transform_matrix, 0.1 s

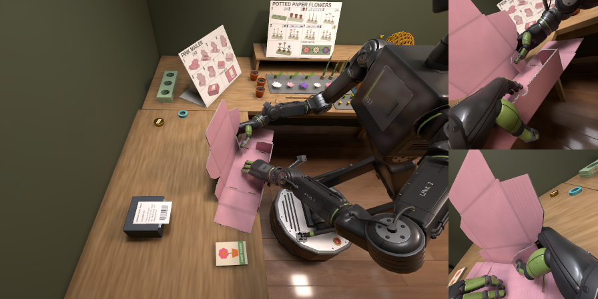R 541 -53 836, 27 90 -35, 95 -30 -3, 26, tips 16 31 122, 21 73 125, 4 69 125, -12 71 122, -28 72 109. L 454 74 789, 0 -20 -98, -69 71 -14, 96, tips 16 8 123, 21 -106 124, 4 -107 125, -13 -107 122, -28 -104 102. Base. Camera 619 548 1533, -2 -63 -77, -100 0 2
right matrix: 0.129 0.955 0.267 0.541 0.322 -0.295 0.899 -0.053 0.938 -0.029 -0.346 0.836; gripper: 0.026; thumb: 0.016 0.031 0.122; index: 0.021 0.073 0.125; middle: 0.004 0.069 0.125; ring: -0.012 0.071 0.122; little: -0.028 0.072 0.109
left matrix: -0.723 -0.691 -0.001 0.454 -0.677 0.709 -0.199 0.074 0.138 -0.143 -0.980 0.789; gripper: 0.096; thumb: 0.016 0.008 0.123; index: 0.021 -0.106 0.124; middle: 0.004 -0.107 0.125; ring: -0.013 -0.107 0.122; little: -0.028 -0.104 0.102
base: 0.000 0.000 0.000

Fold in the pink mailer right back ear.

right matrix: 0.129 0.955 0.265 0.541 0.327 -0.294 0.898 -0.052 0.936 -0.029 -0.350 0.835; gripper: 0.014; thumb: 0.015 0.035 0.122; index: 0.021 0.066 0.125; middle: 0.004 0.061 0.124; ring: -0.012 0.066 0.122; little: -0.028 0.068 0.109
left matrix: -0.712 -0.700 -0.047 0.450 -0.686 0.708 -0.167 0.077 0.151 -0.087 -0.985 0.776; gripper: 0.084; thumb: 0.015 0.008 0.123; index: 0.022 -0.105 0.125; middle: 0.002 -0.094 0.128
base: 0.000 0.000 0.001
